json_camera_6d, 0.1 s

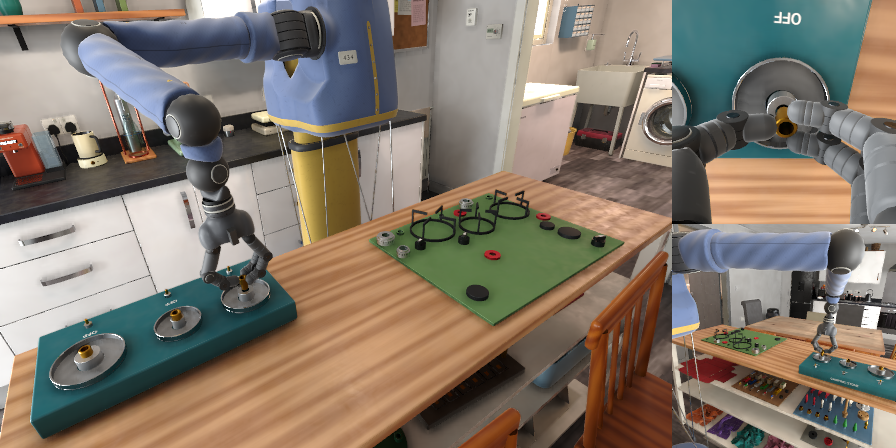R -207 127 827, 12 86 50, 83 -36 42, 8, tips 0 -18 159, 15 12 160, -15 14 161. Base. Camera 584, -7 -88 -47
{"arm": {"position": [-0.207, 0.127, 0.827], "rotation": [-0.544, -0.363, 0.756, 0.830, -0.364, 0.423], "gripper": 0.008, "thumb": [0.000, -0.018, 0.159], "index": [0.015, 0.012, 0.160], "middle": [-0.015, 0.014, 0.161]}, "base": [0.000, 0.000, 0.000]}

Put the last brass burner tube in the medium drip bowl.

{"arm": {"position": [-0.207, 0.129, 0.828], "rotation": [-0.544, -0.364, 0.756, 0.830, -0.364, 0.423], "gripper": 0.000, "thumb": [0.000, -0.013, 0.157], "index": [0.015, 0.008, 0.158], "middle": [-0.015, 0.006, 0.156]}, "base": [0.000, 0.000, 0.000]}
